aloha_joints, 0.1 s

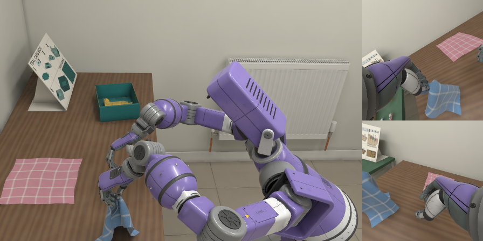R joints 110 45 -56 108 63 -79 66, 595 -105 158, 2 37 -93, 100 -5 0, 34, tips 15 22 124, 21 71 126, 4 71 125, -13 72 121. L joints 147 39 -92 97 78 -76 63, 607 102 218, 0 -11 -99, -100 -1 0, 0, tips 18 -37 124, 22 -51 126, 8 -48 125, -13 -47 122. Torso joints 275. Base. Camera 520 969 1051, -10 -84 -54, -99 8 6
[2.559, 0.682, -1.597, 1.700, 1.367, -1.327, 1.103, 0.00, 0.018, -0.037, 0.124, 0.022, -0.051, 0.126, 0.008, -0.048, 0.125, -0.013, -0.047, 0.122, 1.922, 0.786, -0.982, 1.887, 1.091, -1.379, 1.156, 0.35, 0.015, 0.022, 0.124, 0.021, 0.071, 0.126, 0.004, 0.071, 0.125, -0.013, 0.072, 0.121, 0.275, 0.000, 0.000, 0.000]

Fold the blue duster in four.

[2.580, 0.692, -1.562, 1.702, 1.405, -1.340, 1.106, 0.00, 0.019, -0.068, 0.109, 0.019, -0.029, 0.115, 0.004, -0.040, 0.120, -0.013, -0.047, 0.122, 1.837, 0.870, -0.930, 1.956, 1.130, -1.250, 1.224, 0.35, 0.014, 0.022, 0.124, 0.021, 0.071, 0.126, 0.004, 0.071, 0.125, -0.013, 0.072, 0.121, 0.276, 0.000, 0.000, 0.000]
